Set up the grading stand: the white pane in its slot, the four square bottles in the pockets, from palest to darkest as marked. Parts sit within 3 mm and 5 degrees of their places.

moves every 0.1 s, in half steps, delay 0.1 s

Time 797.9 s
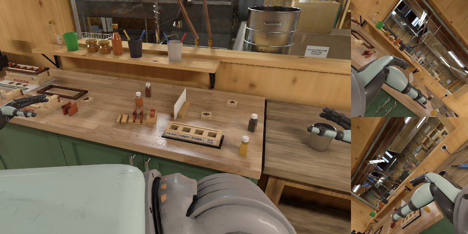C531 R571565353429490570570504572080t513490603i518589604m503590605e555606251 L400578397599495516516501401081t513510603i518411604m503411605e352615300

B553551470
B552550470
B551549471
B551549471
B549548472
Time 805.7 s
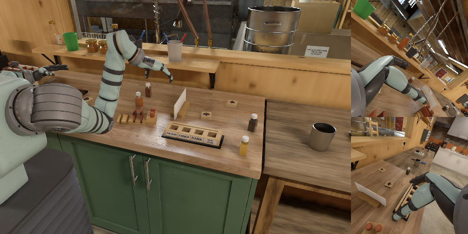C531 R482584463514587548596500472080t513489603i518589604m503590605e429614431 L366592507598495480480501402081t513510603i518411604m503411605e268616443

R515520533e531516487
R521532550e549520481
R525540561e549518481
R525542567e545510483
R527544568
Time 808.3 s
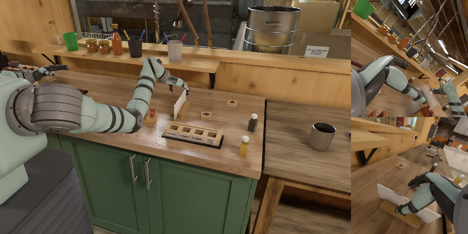C531 R504620508514587548596500471059t513503604i518575605m504575605e457611426 L366592507598495480480501402081t513510603i518411604m503411605e268616443

R503530497t500513500i500489500m500488500
R500530497t500504500i500498500m500499500
R500526497t501515497i500491498m500495499
R500520497t500501500i500496500m500496500
R500510497t500501500i500498500m500497500
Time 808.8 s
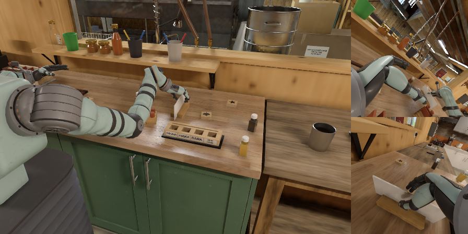C531 R505630507515587548596500471032t513518604i518562605m504564605e458614423 L366592507598495480480501402081t513510603i518411604m503411605e268616443

Rt500510498i500492499m500495499
R500498497t500500501i500499500m500499500
Rt500507499i500494499m500497499
Rt499494501i500504501m500501501
hold
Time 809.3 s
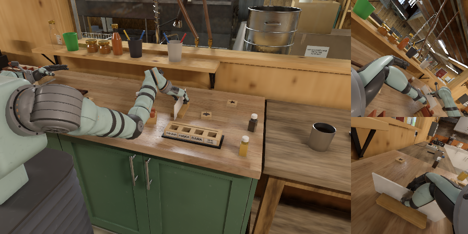C531 R505631507515587548596500471020t513524604i518555605m504558605e458614423 L366592507598495480480501402081t513510603i518411604m503411605e268616443

hold
Rt500504500i500495500m500495500
Rt500505500i500495500
Ri500494500m500494500
Rt500504500i500495500m500495500
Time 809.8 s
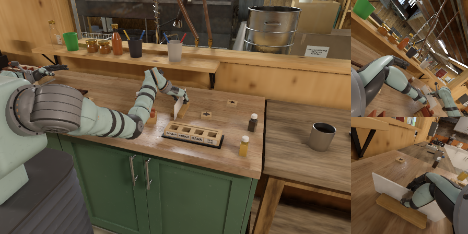C531 R505631507515587548596500471018t513524604i518554605m504555605e458614423 L366592507598495480480501402081t513510603i518411604m503411605e268616443

Ri500495500m500495500
Rt500503501i500494500m500495500
Rt500503500i500494500m500495500
Rt500504500i500494500m500495500
Rt500506500i500494500m500494500
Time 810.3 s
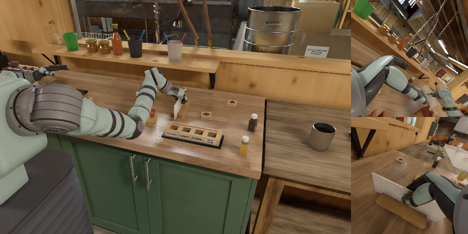C531 R505631507515587548596500471005t513529605i518546606m504547606e458614423 L366592507598495480480501402081t513510603i518411604m503411605e268616443

hold
Rt500502499m500499499
Rt501507497i499495498m500499498
Rt501513495i499493497m500498498
Rt502514495m500497498
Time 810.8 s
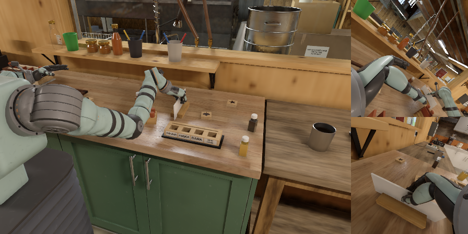C531 R505631507515587548596500471001t513529605i518542605m504544605e458614423 L366592507598495480480501402081t513510603i518411604m503411605e268616443

Rt502515495i499493497m500496499
R500488497
R500472497
R500454497
R500442497
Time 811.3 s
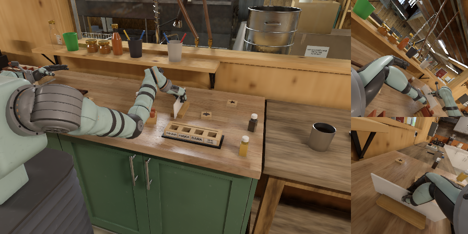C531 R505629507515587548596500471000t512530605i517541605m503543605e457614423 L366592507598495480480501402081t513510603i518411604m503411605e268616443

R501428496500498500500
R503412490500494500500e507472516
R505414481497484500500e516480505
R507438469497472500500
R510462462496466502500
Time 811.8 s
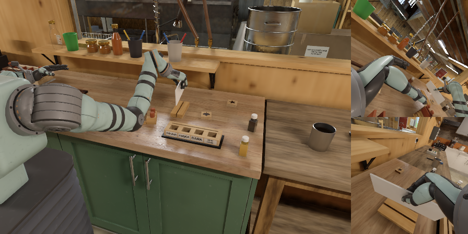C531 R505609505511587548597500477000t512530605i517541605m503543605e459609427 L366592507598495480480501402081t513510603i518411604m503411605e268616443

R512482460496464502500
R513494462496464502500
R512498460496464502500
R512498460496462502500
R512496460496462502500e531508466
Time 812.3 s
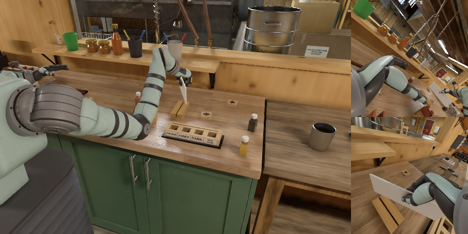C531 R507605495494589545599501511000t512530605i517541605m503543605e465613419 L366592507598495480480501402081t513510603i518411604m503411605e268616443

R512496460496464502500e531504468
R510498462495464503500t502515495i501495498
R510496462495464503500
R510496462496462502500
R508496462496462502500
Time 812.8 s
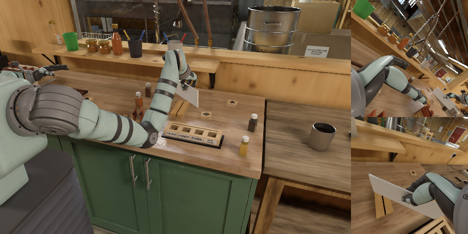C531 R510605484478590536589504545000t512530605i518541605m503543605e472615410 L366592507598495480480501402081t513510603i518411604m503411605e268616443

R509496461496464502500
R510496462496464502500
R509496464495464503500
R509496464495464503500m501496498
R509498464496464502500
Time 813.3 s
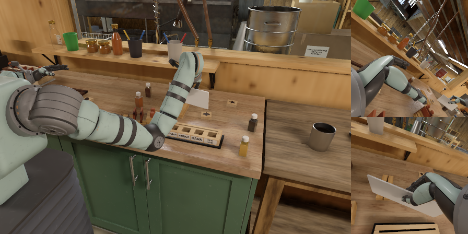C531 R512605473464591521565508576000t512530605i518541605m503543605e479613404 L366592507598495480480501402081t513510603i518411604m503411605e268616443

R508498462496464502500
R508500462496462502500
R507516467496468502500i499496499m500495497
R506542474496476502500e495510493
R504552483499484502500
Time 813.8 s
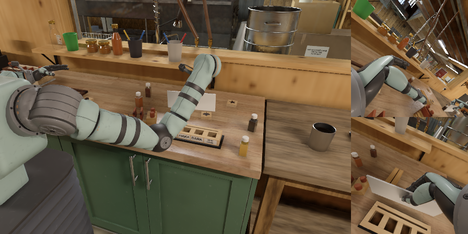C531 R514608463459591505537512592000t512530605i518541605m504543605e483611399 L366592506598495480480501402081t513510603i518411604m503411605e268616443

R498544493500492500500
R497526497t502514495i499492497
hold
R500498497
hold
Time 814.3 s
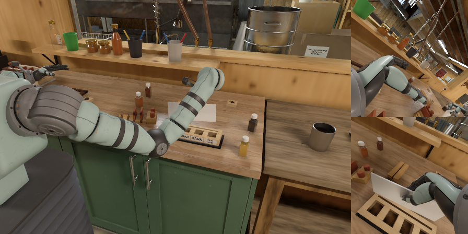C531 R515617462458591502531512594000t513531605i519543606m504543605e481614399 L366592507598495480480501402081t513510603i518411604m503411605e268616443

R498496499
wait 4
R497496497
R497494497
hold
hold
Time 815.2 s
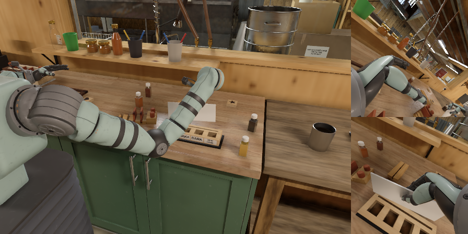C531 R514617462459591502531512594000t513531605i519543606m504543605e481614399 L366592507598495480480501402081t513510603i518411604m503411605e268616443

hold
R500498497
R502500494501502498500
R503500490501504498500
R504500488501504498500
R506500489503504497500
R505502491
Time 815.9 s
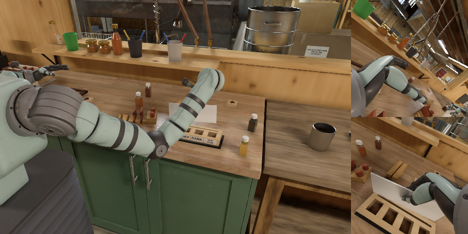C531 R516618460459591504534511594000t513531605i519543606m504543605e481615397 L366592507598495480480501402081t513510603i518411604m503411605e268616443

R505502491501502498500
R505502491501502498500
R504504493501502498500
R505504494503502497500t503514495m500494497
R503504497501502498500
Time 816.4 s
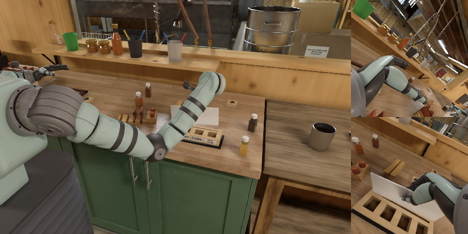C531 R517620458461592506536509593000t513531605i519543606m504543605e480617396 L366592507598495480480501402081t513510603i518411604m503411605e268616443

R500504500
R499504502501500498500e491504511
R499504502503500500500
R497504497506500499500
R494502492508500499500
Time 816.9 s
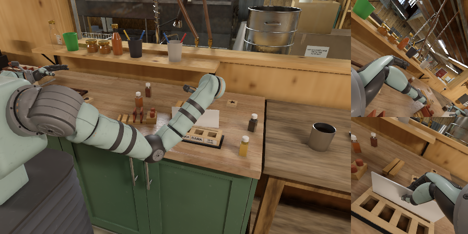C531 R518622459462592508537508593000t514531605i519543606m504543605e478618397 L366592507598495480480501402081t513510603i518411604m503411605e268616443

R493502489510500498500
R496506489510500498500
R496506492510502500500
R496506492509502502500
R498510493506500502500
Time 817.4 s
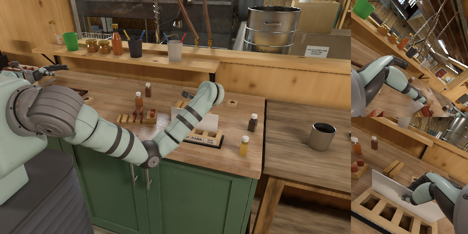C531 R517624457463591516537499593000t514531605i519543606m504543605e475623394 L366592507598495480480501402081t513510603i518411604m503411605e268616443

R498496499500500500500
hold
R499498502500500500500
hold
hold
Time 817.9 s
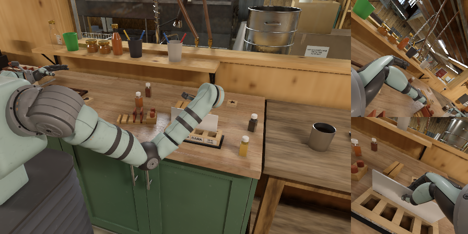C531 R517624457463591518538497593000t514531605i519543606m504543605e474623394 L366592507598495480480501402081t513510603i518411604m503411605e268616443

hold
R496492499498498499500
R499486502494496495500
R503482503491494492500
R503480503491494492500
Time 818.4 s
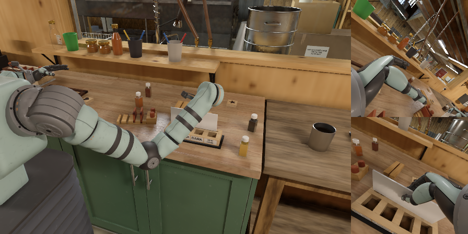C531 R517623457464592516536499593000t514531605i519543606m504543605e475622394 L366592507598495480480501402081t513510603i518411604m503411605e268616443

R502482501492496494500
R500484500495496493500
hold
R498494499498500499500t501514495i498492497
hold
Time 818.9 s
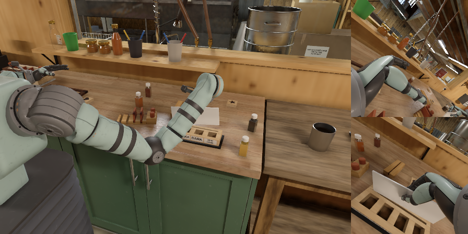C531 R518620458468595508532502595000t514531605i519543606m504543605e478619395 L366592507598495480480501402081t513510603i518411604m503411605e268616443

hold
R500496497
hold
hold
hold
R500496500502498504500
